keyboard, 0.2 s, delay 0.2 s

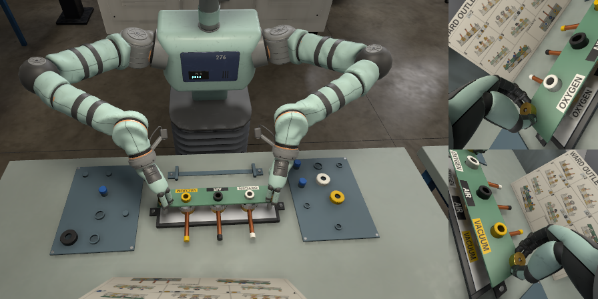R -144 691 430, 0 100 1, 53 1 -85, 18, tips 10 24 104, 20 54 105, 6 55 105. L 143 693 449, 1 100 1, 20 -1 98, 18, tips 13 -26 104, 20 -55 105, 5 -57 104. Base. Camera 771, 2 75 66, 100 -2 0

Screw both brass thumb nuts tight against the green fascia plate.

R> s1 e22 x15 L> d1 e22 x15
